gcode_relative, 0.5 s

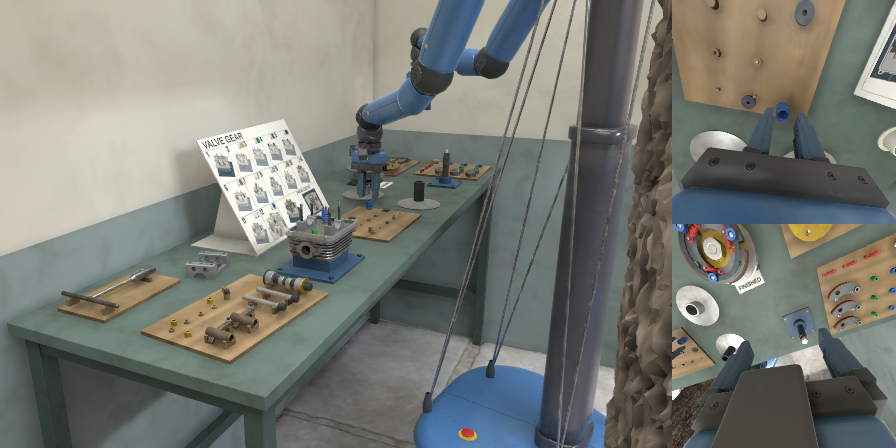R 562 -394 265, 0 0 -100, 0 -100 0, 94. L 498 6 56, 0 0 -100, 98 20 0, 31. Base. Camera -434 1403 484, 57 -76 -30, -80 -60 0

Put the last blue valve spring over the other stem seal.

T2 G91 G1 X-0.7 Y0.3 Z-13.6
